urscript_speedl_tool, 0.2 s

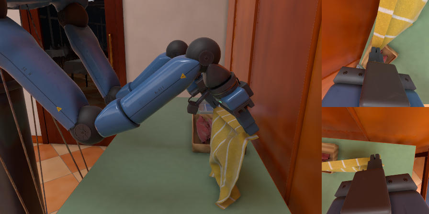R 222 221 542, 58 81 8, 15 0 -99, 2. L 184 229 794, 58 81 9, -80 59 -12, 2. Base. Camera 468, 0 29 96, 100 1 0

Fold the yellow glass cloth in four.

speedl(in_tool([0.053, 0.000, -0.071, 0.00, 0.00, 0.00]), a=5) # right
rq_move(255) # right
speedl(in_tool([0.002, -0.053, -0.070, 0.00, 0.00, 0.00]), a=5) # left
rq_move(255) # left
set_base([0.000, 0.000, 0.00])
